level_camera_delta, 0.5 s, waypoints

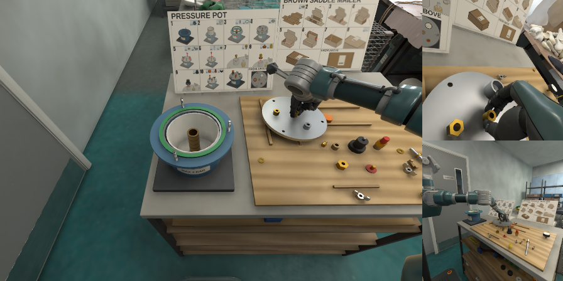R 295 483 503, 0 100 -1, 73 1 68, 10, tips 16 35 123, 24 61 126, 6 60 126, -10 40 59, -20 38 54. Base. Head 0 52. Camera 540, 0 79 62, 100 0 0

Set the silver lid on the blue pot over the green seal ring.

R499474500501500500490t504532484i497483493m500486493r500500500l501500500 B500500500
